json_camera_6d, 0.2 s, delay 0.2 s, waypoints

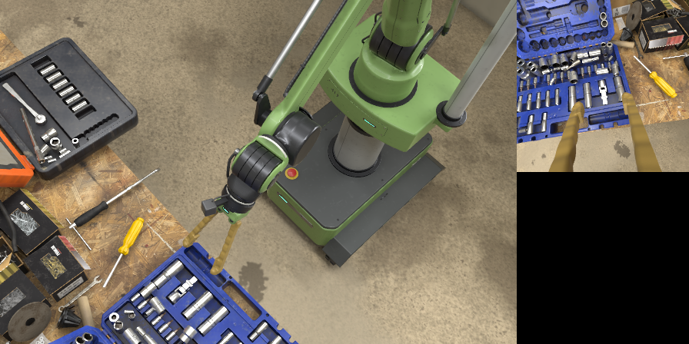R -118 177 1261, -45 73 51, -71 -64 28, 70. Camera 1343, 9 -48 -87
{"arm": {"position": [-0.118, 0.177, 1.261], "rotation": [-0.533, 0.239, -0.812, -0.714, -0.642, 0.280], "gripper": 0.070}}

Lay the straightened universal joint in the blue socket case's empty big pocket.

{"done": true}
